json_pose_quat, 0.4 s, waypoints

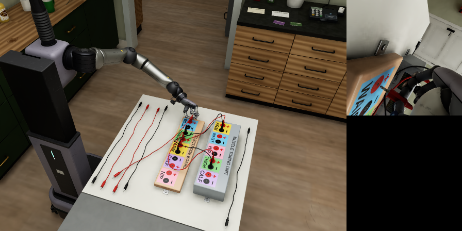R 211 -655 60, -82 -33 -47, 40 -91 -6, 1, tips 16 29 90, 17 47 91, 5 39 52, -8 36 46. Base. Camera -890 -952 1185, 68 25 -69, 35 -94 1
{"arm": {"position": [0.211, -0.655, 0.060], "rotation": [0.081, 0.836, 0.190, -0.509], "gripper": 0.001, "thumb": [0.016, 0.029, 0.090], "index": [0.017, 0.047, 0.091], "middle": [0.005, 0.039, 0.052], "ring": [-0.008, 0.036, 0.046]}, "base": [0.000, 0.000, 0.000]}

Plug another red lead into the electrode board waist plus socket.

{"arm": {"position": [0.213, -0.656, 0.056], "rotation": [0.080, 0.830, 0.195, -0.516], "gripper": 0.000, "thumb": [0.018, 0.040, 0.084], "index": [0.018, 0.036, 0.084], "middle": [0.005, 0.038, 0.051], "ring": [-0.008, 0.036, 0.047]}}
